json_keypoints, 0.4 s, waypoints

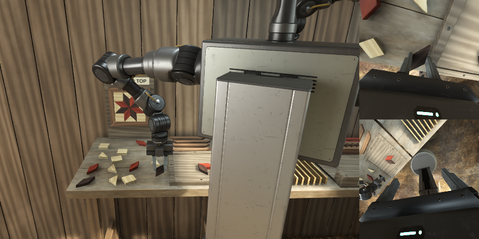R 316 13 453, 0 0 -100, 0 -100 0, 110. L 174 437 55, 0 -1 -100, 51 -86 1, 34. Base. Camera -673 -91 654, 83 43 -35, 46 -89 2
{"right": {"points": [315.9, 12.9, 572.9, 316.0, 77.8, 452.9, 315.9, -52.2, 453.0]}, "left": {"points": [173.9, 437.9, 174.8, 187.9, 414.2, 54.9, 160.6, 460.3, 54.6]}, "base": [0.0, 0.0, 0.000]}

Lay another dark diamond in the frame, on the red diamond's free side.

{"right": {"points": [316.9, 12.6, 572.7, 316.9, 77.5, 452.7, 316.8, -52.5, 452.7]}, "left": {"points": [307.6, 346.0, 196.1, 307.8, 323.4, 76.2, 306.8, 367.1, 76.0]}}
